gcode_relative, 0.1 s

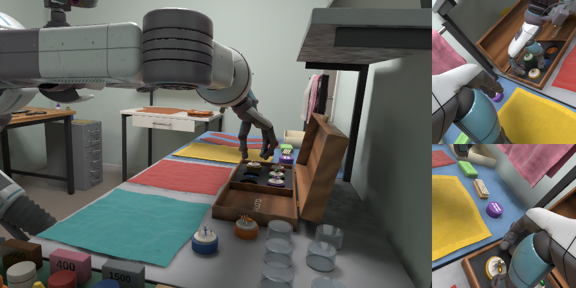R 749 162 850, 0 0 -100, 91 41 0, 51, tips 21 23 154, 30 93 155, 5 94 155. L 678 376 967, 0 0 -100, -77 64 0, 119, tips 22 14 152, 30 -130 154, 6 -130 154. Camera 648 -844 1096, -3 98 -22, 100 5 6

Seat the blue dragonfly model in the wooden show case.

T1 G91 G1 X-0.9 Y-4.0 Z4.0 A0.0 B0.0 C0.0 S54.9
T1 M100 (thumb) 0.1 -3.2 0.0
T1 M100 (index) 0.0 2.9 0.0
T1 M100 (middle) 1.0 2.9 0.1
